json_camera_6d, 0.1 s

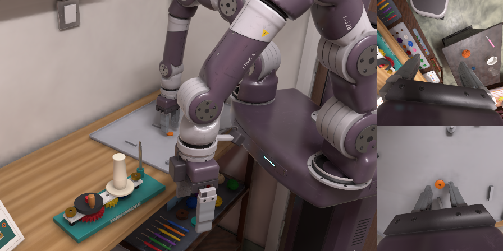R -67 3 1442, -5 87 48, -63 35 -69, 41. L 8 156 773, -5 87 48, 36 47 -81, 94. Base. Camera 743, 5 -87 -48
{"right": {"position": [-0.067, 0.003, 1.442], "rotation": [0.775, 0.337, -0.534, -0.630, 0.351, -0.693], "gripper": 0.041}, "left": {"position": [0.008, 0.156, 0.773], "rotation": [0.933, -0.136, 0.332, 0.356, 0.467, -0.810], "gripper": 0.094}, "base": [0.000, 0.000, 0.000]}

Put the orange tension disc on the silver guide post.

{"right": {"position": [-0.067, 0.015, 1.448], "rotation": [0.775, 0.338, -0.534, -0.630, 0.352, -0.692], "gripper": 0.041}, "left": {"position": [0.008, 0.155, 0.773], "rotation": [0.933, -0.135, 0.333, 0.356, 0.467, -0.809], "gripper": 0.094}, "base": [0.000, 0.000, 0.000]}
